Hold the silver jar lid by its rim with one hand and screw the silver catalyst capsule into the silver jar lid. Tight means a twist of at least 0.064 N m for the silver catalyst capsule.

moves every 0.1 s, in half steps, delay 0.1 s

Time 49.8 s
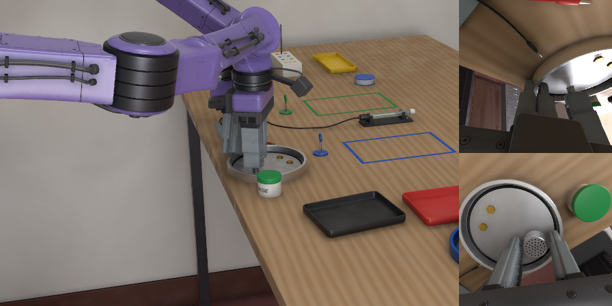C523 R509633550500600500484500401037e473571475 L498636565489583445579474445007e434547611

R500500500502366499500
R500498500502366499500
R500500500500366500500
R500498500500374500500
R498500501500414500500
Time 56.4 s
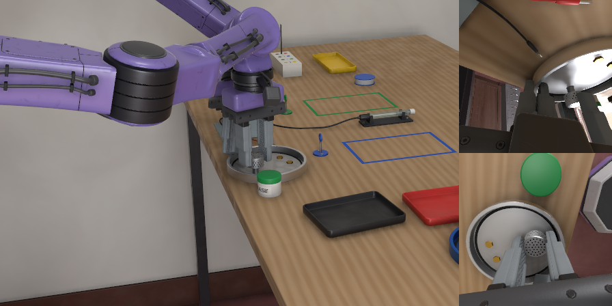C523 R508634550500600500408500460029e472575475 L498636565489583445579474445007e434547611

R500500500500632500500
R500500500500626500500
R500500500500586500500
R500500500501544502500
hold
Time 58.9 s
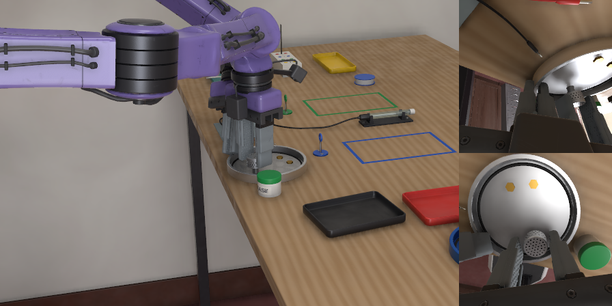C523 R508634550500600500570500429037e473566475 L498636565489583445579474445007e434547611

hold
R500500500
hold
hold
R500500500500546500491e499514498
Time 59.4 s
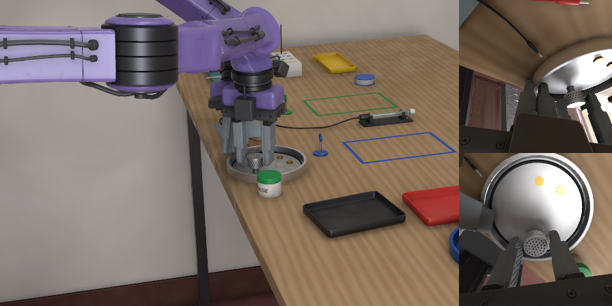C523 R508633550500600500592500461037e473564475 L498636565489583446579474445007e434547611

R500500500500592500500
R500502500500626500500
R500502500500632500497
R500502500500634500500
R500502500500634500496
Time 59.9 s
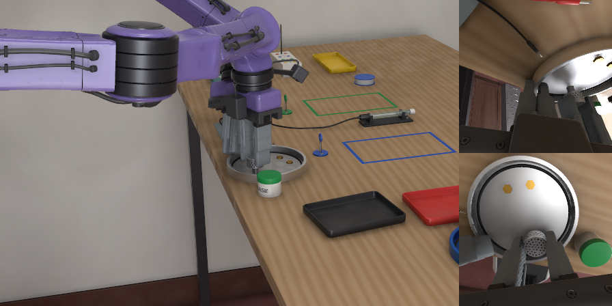C523 R508633550500600500549500413029e473567475 L498636565489583446579474445007e434547611

R500502500500634500508
R500502500500634500500
R500502500500634500500
R500502500500634500500
R500502500500634500500
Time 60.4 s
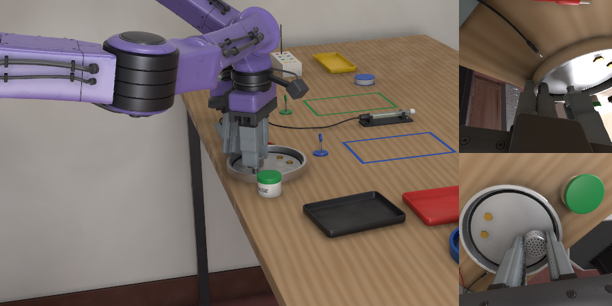C523 R508633550500600500449500414029e473571475 L498636565489583446579474445007e434547611

R500502500501634502500e495526503
R500502500501632502500
R500502500500632500500
R500502500498634501500
R500502500500626500500
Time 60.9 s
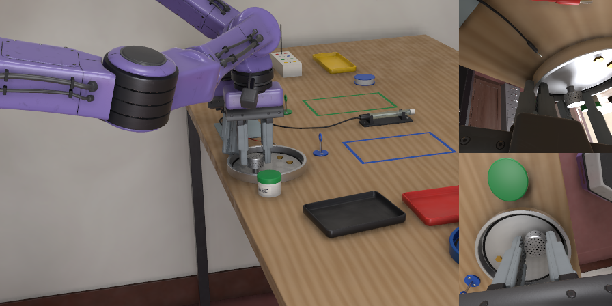C523 R508633550500600500400500500029e471576475 L498636565489583446579474445007e434547611

R500502500500588500500
hold
R500502500501512502500
hold
R500502500500500500500
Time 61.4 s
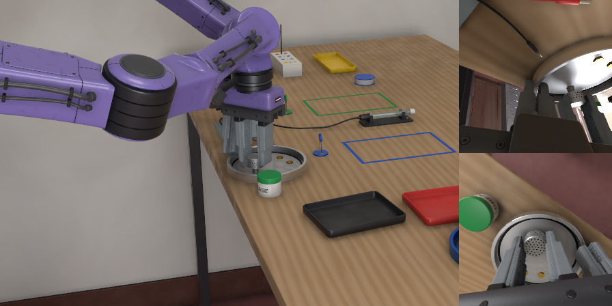C523 R508634550500600500417500556029e471579476 L498636565489583446579474445007e434547611

hold
R500500500500492500510
R500500500500454500508
R500500500500408500500
R500500500500378500500
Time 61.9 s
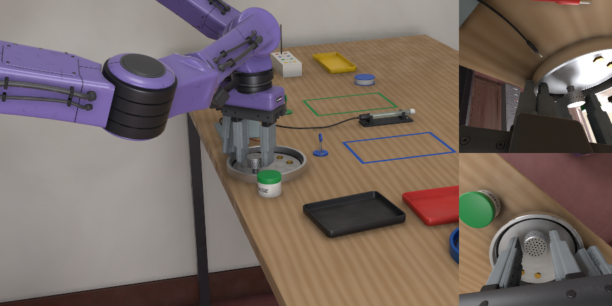C523 R508634550500600500410500543037e471578475 L498636565489583446579474445007e434547611

R500500500500368500500
R500500500500368500500
R501500502500366500500e502488499
R500500500500366500500
R500498500500366500500
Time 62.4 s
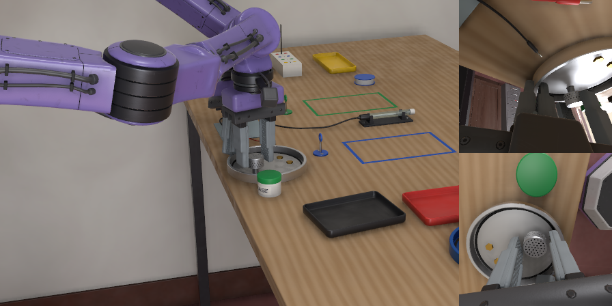C523 R508634550500600500416500446037e472574475 L498636565489583446579474445007e434547611

R502498499500366500500
R500500500501366502500
R500500500501366502500
R500500500500368500500
R500498500502368499500
